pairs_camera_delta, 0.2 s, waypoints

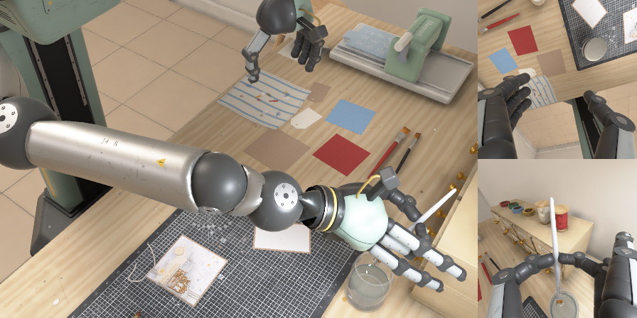R 260 92 696, 93 17 33, 10 74 -67, 3, tips 0 -13 128, 23 91 139, 0 8 130, -23 82 143. L 71 -165 871, -1 65 76, -87 37 -33, 84, tips 0 52 145, 23 -50 147, 0 -50 146, -23 -50 147. Camera 772, 0 -68 -74

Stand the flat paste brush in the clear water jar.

R: position x=-12 y=+45 z=+44 rotation rx=-0.1 ry=+0.2 rz=+0.0 grip=-3 thumb thumb_x=+0 thumb_y=+3 thumb_z=-1 index index_x=+0 index_y=+0 index_z=+0 middle middle_x=+0 middle_y=-4 middle_z=-2 ring ring_x=+0 ring_y=+0 ring_z=+0 | L: position x=-1 y=+0 z=-1 grip=-1 thumb thumb_x=+0 thumb_y=+0 thumb_z=+0 index index_x=+0 index_y=+0 index_z=+0 middle middle_x=+0 middle_y=+0 middle_z=+0 ring ring_x=+0 ring_y=-1 ring_z=+0
